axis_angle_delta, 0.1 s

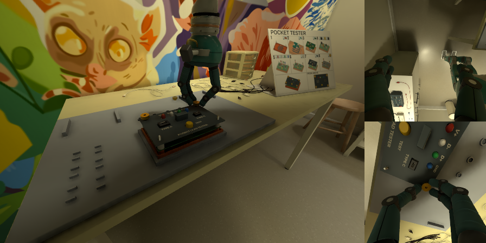R 440 -256 76, 4 1 -100, 87 49 4, 14, tips 0 -16 146, 12 15 147, -12 15 147. L 338 506 386, 0 0 -100, 0 -100 0, 126, tips 0 75 145, 12 -74 147, -12 -74 147. Base. Head -31 31. Camera 175 -47 207, 73 -44 -51, -52 -86 0

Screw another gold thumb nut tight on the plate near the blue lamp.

right rotation: -0.01 0.00 1.00 5.6; gripper: 0.0; thumb: 0.0 0.1 0.0; index: 0.0 -0.5 0.0; middle: 0.0 0.1 0.0
left position: 0.0 0.0 0.0
base: 0.0 0.0 0.0
head: 0.1 0.0
